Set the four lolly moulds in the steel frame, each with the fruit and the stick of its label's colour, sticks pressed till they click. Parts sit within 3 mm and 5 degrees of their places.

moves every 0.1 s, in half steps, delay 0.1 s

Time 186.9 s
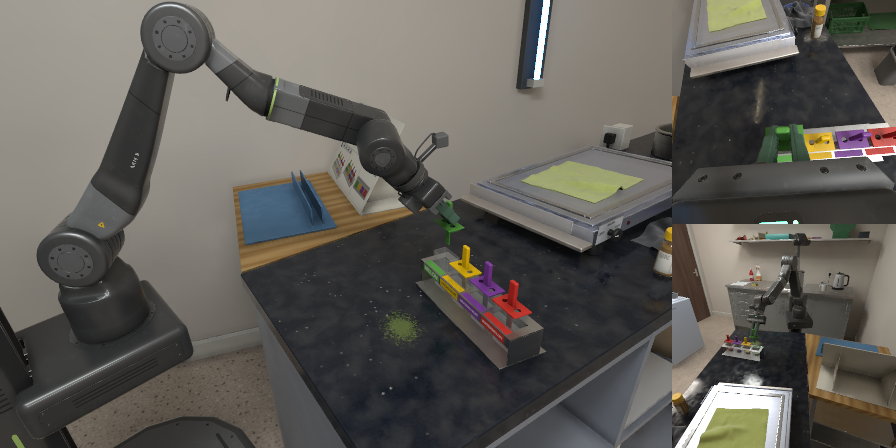C527 R553599441563575522534500406015e438505433

R496562497501500502500
R497552499
R497538499
R496526500
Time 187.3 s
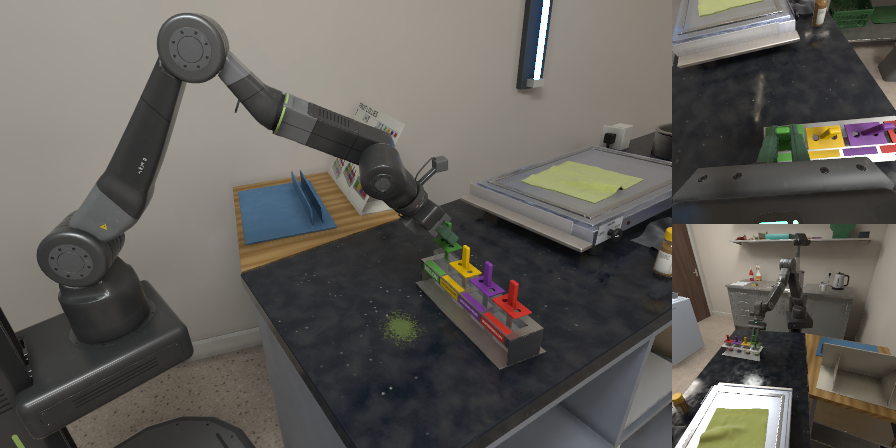C527 R553612441562575523534501406015e444509433

R496516502
R498514501
R498514501
R497516499498500501500
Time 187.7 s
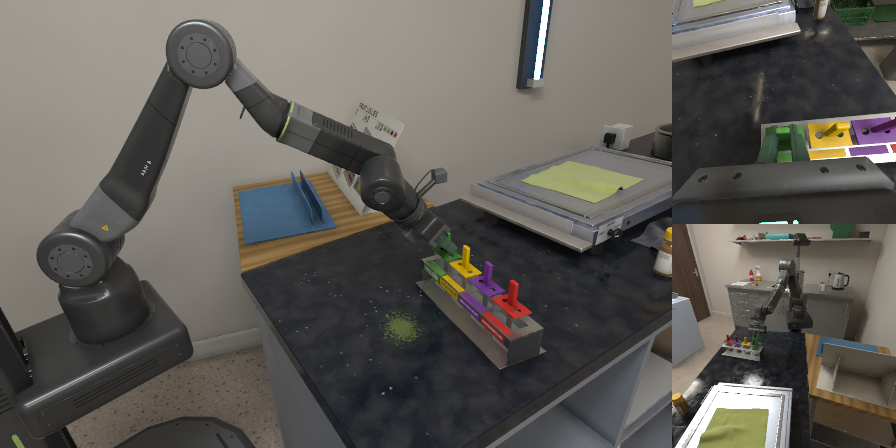C527 R553617441562575523534501406015e446511433

hold
hold
R498508501
R498502501499500503517
hold
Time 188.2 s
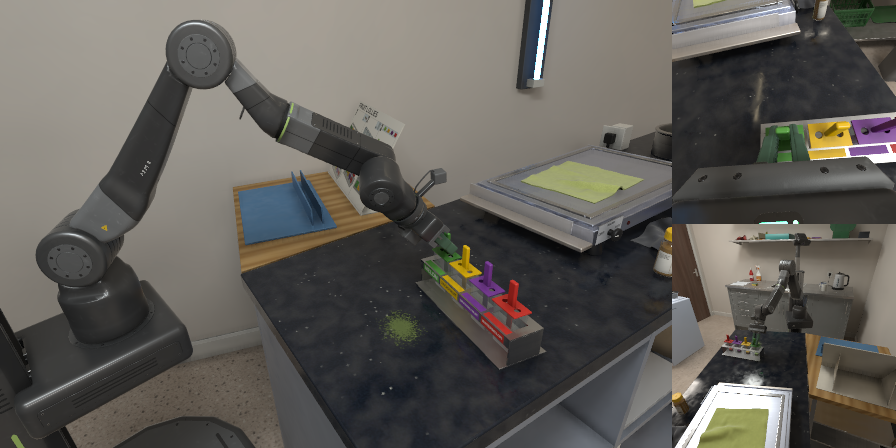C527 R553617441562575522534500406015e446512433

R497500499500500500500
hold
hold
hold
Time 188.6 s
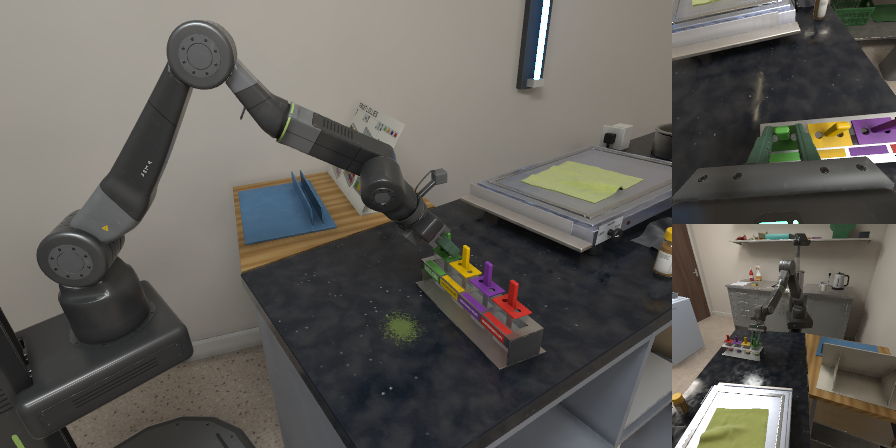C527 R553617441562575522534500406032e446512433

R496492500
R496470500
R496444500500500500540
R487424498500500500540
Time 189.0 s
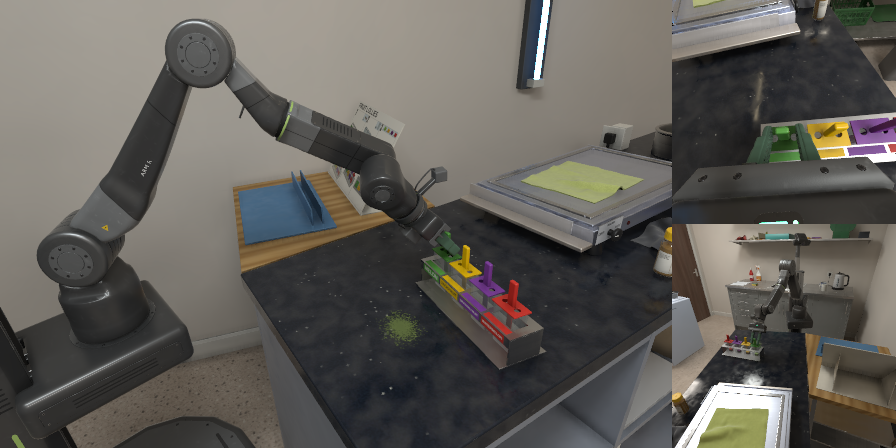C527 R553615441562575522534500406032e445510433

R476416492500500500540
R458424484500500500540
R444440479500500500540
R443454482500500500540
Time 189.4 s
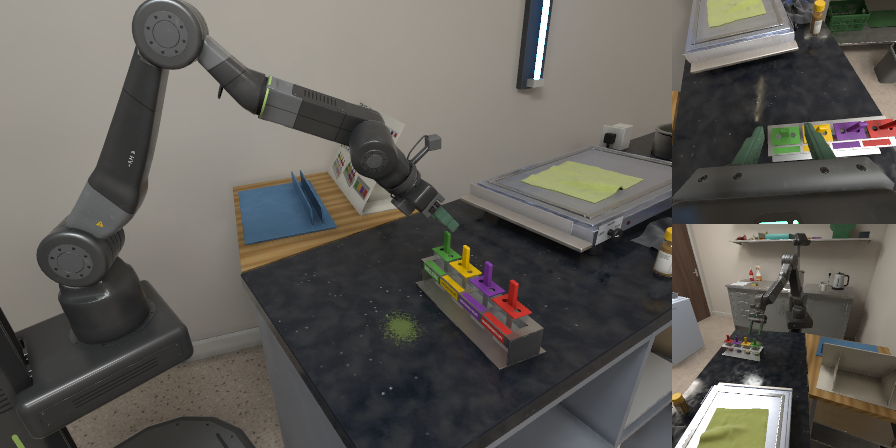C527 R548598439562575522534500406068e434502431

R452466486500500500538
R465476489
R477484491
R487492496
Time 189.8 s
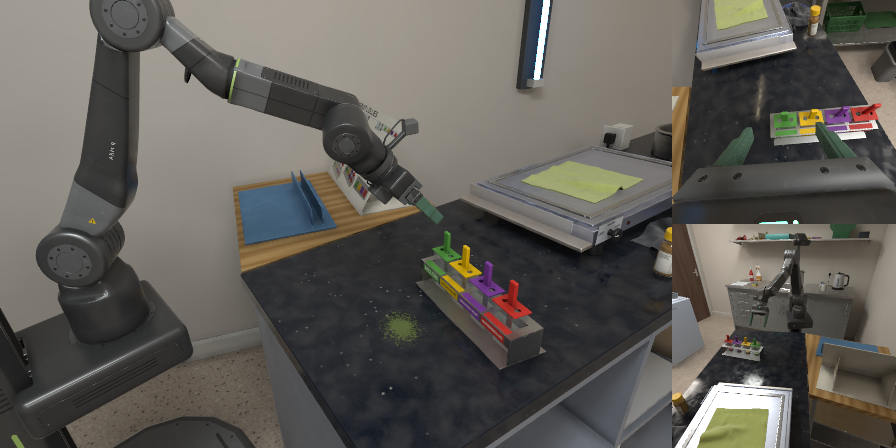C527 R538590436562575522534500406099e424495429

R496496500
R498498501
hold
hold
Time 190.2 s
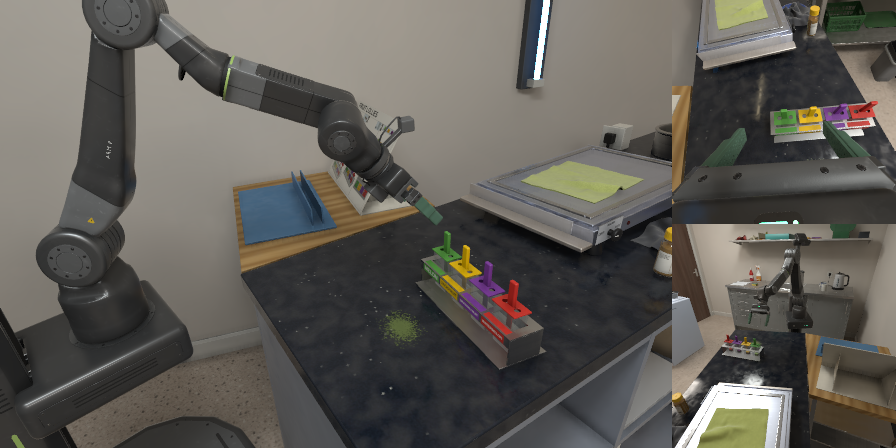C527 R537590435562575522534500406110e422494429

hold
hold
hold
hold
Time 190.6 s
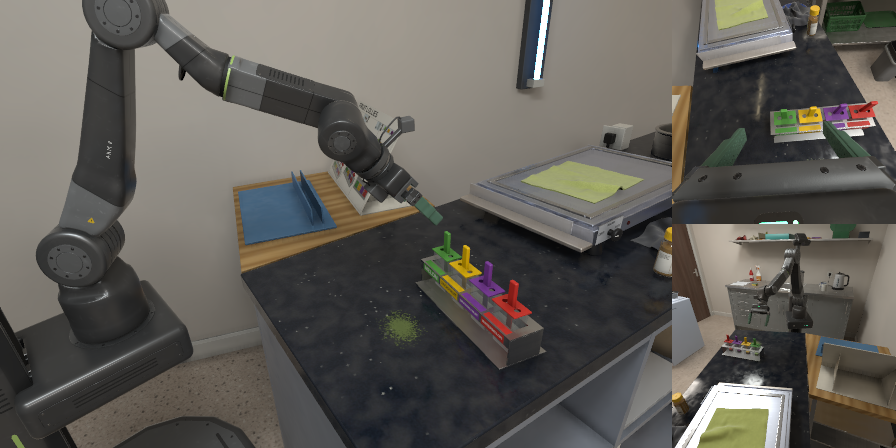C527 R537590435562575522534500406110e422494429

hold
hold
hold
hold
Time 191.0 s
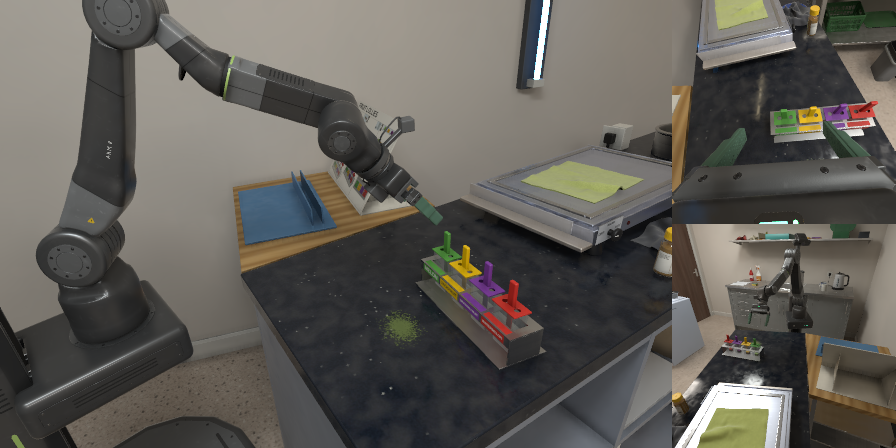C527 R537590435562575522534500406110e422494429

done
